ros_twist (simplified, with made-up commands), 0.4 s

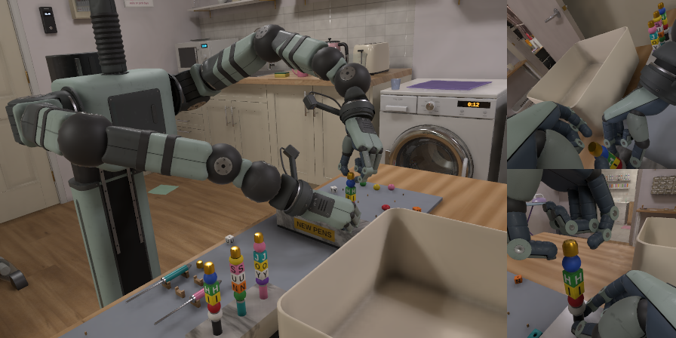R 663 93 67, -6 74 -67, 100 8 0, 1, tips 12 29 104, 14 48 105, 6 37 57, -8 35 50. L 663 101 143, -14 -23 -96, -86 50 1, 17, tips 14 -19 90, 14 -60 91, 5 -36 62, -8 -34 55. Base. Camera 1002 -510 410, -66 68 -32, 74 67 -8

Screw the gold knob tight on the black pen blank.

right_twist: {linear: {x: -0.001, y: 0.001, z: 0.000}, angular: {x: 0.00, y: 0.00, z: 0.00}}
right_gripper: {position: 0.000}
right_thumb: {thumb_x: 0.001, thumb_y: 0.005, thumb_z: -0.002}
right_index: {index_x: 0.001, index_y: -0.005, index_z: -0.002}
right_middle: {middle_x: 0.000, middle_y: 0.000, middle_z: 0.000}
right_ring: {ring_x: 0.000, ring_y: 0.000, ring_z: 0.000}
left_twist: {linear: {x: 0.000, y: 0.006, z: 0.000}, angular: {x: 0.03, y: 0.01, z: 1.87}}
left_gripper: {position: 0.017}
left_thumb: {thumb_x: 0.000, thumb_y: 0.000, thumb_z: 0.000}
left_index: {index_x: 0.000, index_y: 0.000, index_z: 0.000}
left_middle: {middle_x: 0.000, middle_y: 0.000, middle_z: 0.000}
left_ring: {ring_x: 0.000, ring_y: 0.000, ring_z: 0.000}
cmd_vel: {linear: {x: 0.000, y: 0.000}, angular: {z: 0.000}}
